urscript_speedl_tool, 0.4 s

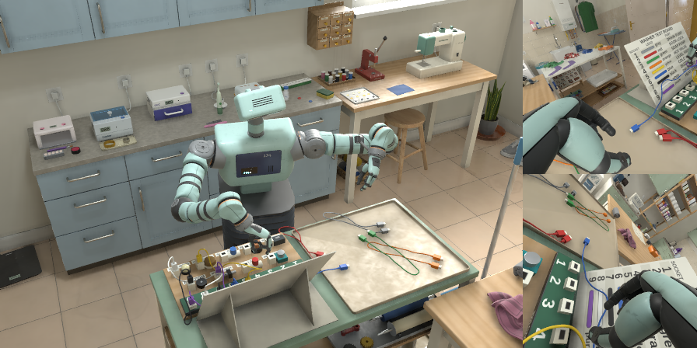R -29 1158 1294, -1 99 -13, 99 -1 -15, 16, tips 13 19 104, 13 60 105, 5 36 62. L 337 1076 1550, -49 87 -8, -16 0 99, 16, tips 12 -20 105, 13 -59 105, 5 -37 62. Base. Camera 1320, -1 55 84, 100 2 0

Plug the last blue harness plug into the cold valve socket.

speedl(in_tool([0.078, 0.166, -0.014, 0.00, 0.50, 0.84]), a=5) # right
rq_move(203) # right
set_thumb([0.000, 0.000, 0.000]) # right
set_index([0.000, 0.000, 0.000]) # right
set_middle([0.000, 0.000, 0.000]) # right
speedl(in_tool([0.000, 0.000, 0.000, 0.00, 0.00, 0.00]), a=5) # left
rq_move(205) # left
set_thumb([0.000, 0.000, 0.000]) # left
set_index([0.000, 0.000, 0.000]) # left
set_middle([0.000, 0.000, 0.000]) # left
set_base([0.000, 0.000, 0.000])
